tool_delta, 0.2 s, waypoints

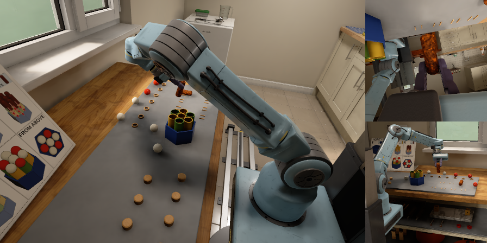R 22 354 720, 80 60 -1, 4 -3 100, 23. Base. Camera 495, 5 59 81, 100 -8 0

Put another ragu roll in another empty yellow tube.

R483449501491493493499 B500500500
